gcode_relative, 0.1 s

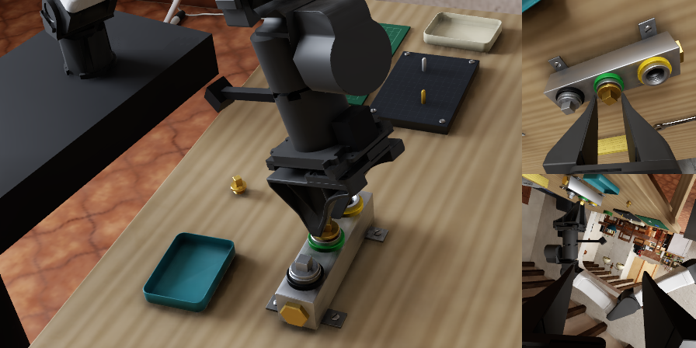R 203 -134 167, 53 81 -25, -85 48 -24, 75. L 515 149 69, 32 -3 -95, 12 99 1, 27. Camera 871 -354 606, -51 61 -61, 82 56 -12

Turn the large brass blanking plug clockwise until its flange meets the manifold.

T2 G91 G1 X1.2 Y-0.5 Z1.9 A-0.1 B-0.5 C8.7 S21.8
